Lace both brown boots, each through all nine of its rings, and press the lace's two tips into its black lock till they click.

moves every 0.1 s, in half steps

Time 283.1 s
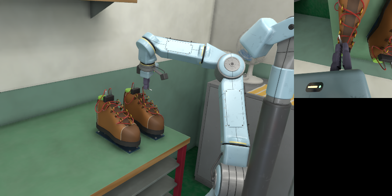C521 R503591513497598521447516417004e580558477

R472478531475578537500
R480488531478584523500e475520526
R486496531479592510500e465516519
R492500531479594504500e461516517
R492502528480592500500e458518517
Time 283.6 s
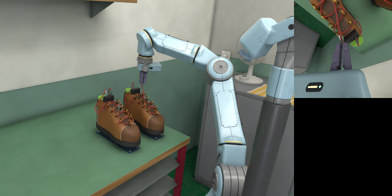C521 R498589522492600506401493485004e572563484

R493502530479592499500
R492502528479590499500
R492502526480590500500
R490506524482584502500
R492518511486560500500
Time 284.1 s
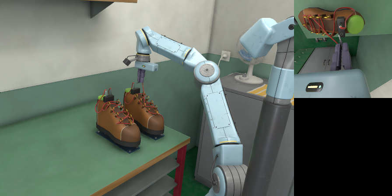C521 R496591529492599492422498563004e562569488

R493526496492532500500
R496526490497514500500
R497520492
R497510494
hold
